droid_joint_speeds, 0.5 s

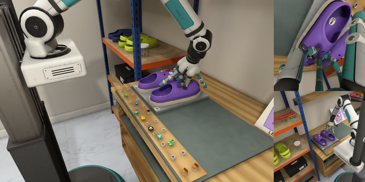R joints 20 51 90 31 53 -112, 608 -93 119, 1 44 -90, 34 84 42, 24, tips 0 -18 144, 111 -36 131, 13 18 146, -13 17 147, -111 -36 131. Torso joints 824. Base. Camera 85 -766 541, 34 80 -49, 91 -41 -5

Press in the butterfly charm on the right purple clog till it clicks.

[0.00, 0.00, 0.00, 0.00, 0.00, 0.00, 0.81, 0.000, -0.009, 0.003, 0.000, 0.000, 0.000, 0.000, 0.000, 0.000, 0.000, 0.000, 0.000, 0.000, 0.000, 0.000, -0.001, 0.000, 0.000, 0.000]
